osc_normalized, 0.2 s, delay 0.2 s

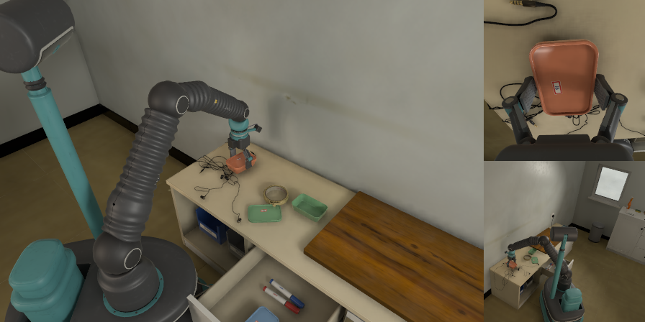R 400 513 426, 0 0 -100, 62 -79 0, 83. Camera 399 -596 1282, 0 79 -61, 100 -4 -4

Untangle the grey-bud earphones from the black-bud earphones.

[0.000, 0.000, 0.037, 0.000, 0.000, 0.000, -0.49]
